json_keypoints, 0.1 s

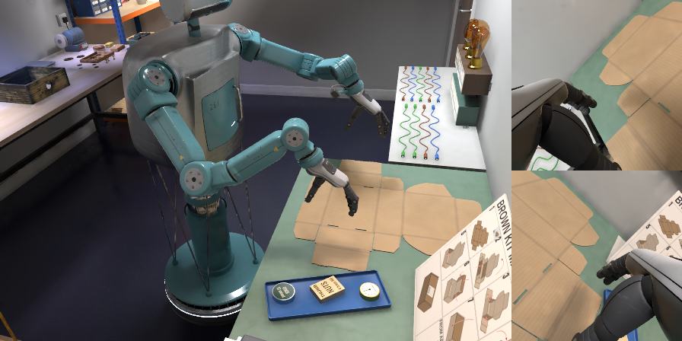R 596 -212 902, -10 -1 -100, 99 12 -10, 96, tips 15 -12 123, 21 106 124, 4 106 125. L 573 191 921, -11 -1 -99, -99 -12 11, 96, tips 15 12 123, 21 -106 124, 4 -106 125. Base. Camera 897 -1081 1582, -44 73 -52, 88 47 -8
{"right": {"points": [607.3, -210.1, 1021.6, 538.2, -218.8, 907.9, 652.8, -205.0, 896.4], "thumb": [15.0, -12.0, 123.1], "index": [21.2, 105.6, 124.3], "middle": [4.0, 106.3, 125.3]}, "left": {"points": [586.1, 192.3, 1040.2, 515.8, 183.5, 927.3, 630.2, 197.8, 914.5], "thumb": [15.2, 12.0, 123.1], "index": [21.2, -105.7, 124.2], "middle": [4.1, -106.2, 125.3]}, "base": [0.0, 0.0, 0.000]}

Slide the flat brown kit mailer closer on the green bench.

{"right": {"points": [656.9, -214.4, 1024.2, 586.3, -225.5, 911.7, 700.3, -208.7, 898.3]}, "left": {"points": [605.6, 197.7, 1031.9, 533.7, 186.4, 920.2, 647.4, 203.6, 905.4]}, "base": [-0.1, -0.1, 0.000]}
